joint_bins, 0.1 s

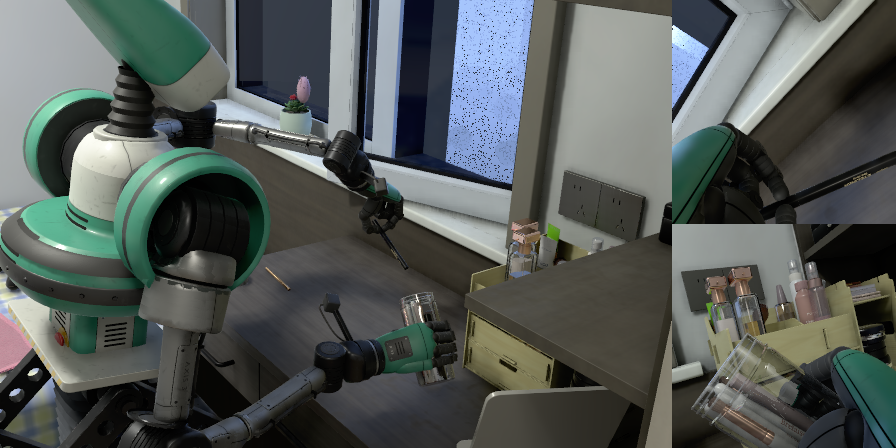R joints -15 12 -12 118 101 26 -45, 501 -187 94, 86 32 -39, 49 -71 51, 28, tips 16 20 123, 21 68 124, 5 59 124, -12 64 121, -27 77 108. L joints 93 32 -88 98 45 -82 66, 587 79 177, 6 17 -98, -100 1 -5, 0, tips 18 -36 106, 19 -54 108, 7 -45 63, -10 -43 56, -22 -41 51. Torso joints 230. Base. Camera -364 -1079 781, 55 75 -37, 82 -58 3

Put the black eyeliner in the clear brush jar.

128 128 128 127 127 128 129 34 128 128 128 128 128 128 128 128 128 128 128 128 128 128 128 134 112 127 126 131 115 126 0 128 128 128 128 128 128 128 128 128 128 128 128 128 128 128 129 128 128 128
